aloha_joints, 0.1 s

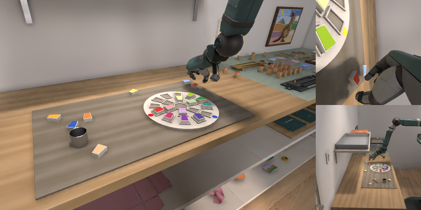R joints 14 79 86 -37 -50, 668 -171 48, 26 -54 -80, 92 40 3, 17, tips 15 25 124, 15 70 126, 6 43 74. Torso joints 859. Base. Camera 134 352 318, 74 -46 -48, -51 -86 4
[0.249, 1.374, 1.504, -0.638, -0.876, 0.18, 0.015, 0.025, 0.124, 0.015, 0.070, 0.126, 0.006, 0.043, 0.074, 0.859, 0.000, 0.000, 0.000]

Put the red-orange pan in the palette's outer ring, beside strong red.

[0.245, 1.408, 1.499, -0.708, -0.942, 0.18, 0.015, 0.025, 0.124, 0.015, 0.070, 0.126, 0.006, 0.043, 0.074, 0.860, 0.000, 0.000, 0.000]
